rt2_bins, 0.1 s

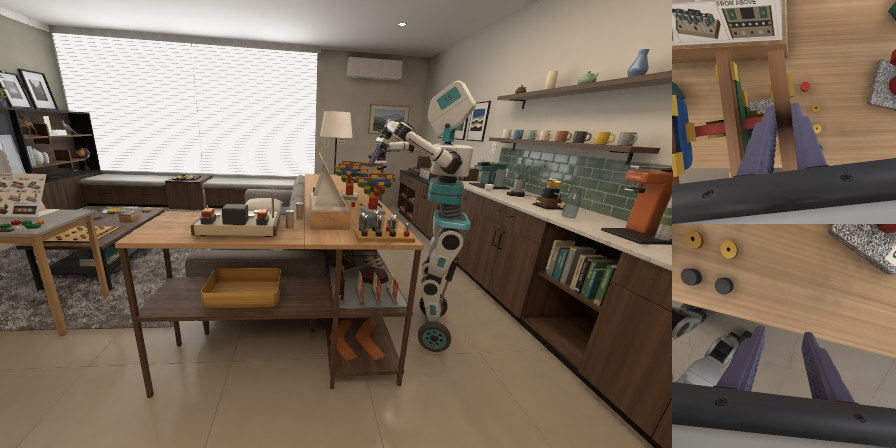R 487 -197 140, -1 0 -100, 49 -87 -1, 46. L 515 25 308, 36 19 -91, 48 -88 0, 19. Base. Camera 189 1962 517, 26 -92 -31, -96 -29 5

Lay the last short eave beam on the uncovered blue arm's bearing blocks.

0 128 128 128 128 128 128 163 128 127 126 129 128 130 239 128 128 128
